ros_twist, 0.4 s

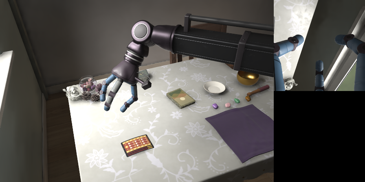R 682 -490 287, 58 20 -79, 82 -14 56, 69, tips 0 -42 146, 37 21 146, -37 21 146. Camera 765 121 779, -22 -78 -59, -95 31 -6

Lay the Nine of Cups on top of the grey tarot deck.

twist: {linear: {x: -0.052, y: -0.047, z: 0.043}, angular: {x: 0.44, y: -0.15, z: -0.58}}
gripper: {position: 0.069}
thumb: {thumb_x: 0.000, thumb_y: 0.000, thumb_z: 0.000}
index: {index_x: 0.000, index_y: 0.000, index_z: 0.000}
middle: {middle_x: 0.000, middle_y: 0.000, middle_z: 0.000}
